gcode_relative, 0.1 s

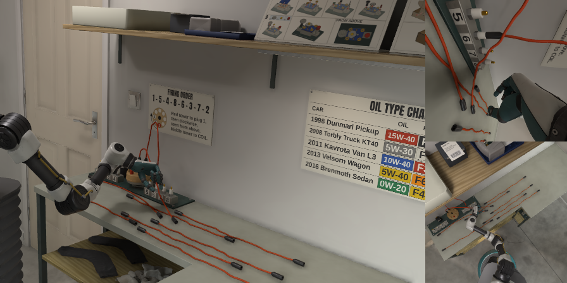R 441 -566 911, -44 -63 -64, 80 -59 4, 14, tips 15 26 124, 15 68 125, 6 43 74, -10 40 66, -22 39 59. Base. Camera -1340 -1064 1595, 96 15 -25, 17 -98 6

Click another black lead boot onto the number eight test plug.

G91 G1 X-12.6 Y-17.9 Z-5.1 A0.6 B0.3 C-3.8 S14.3
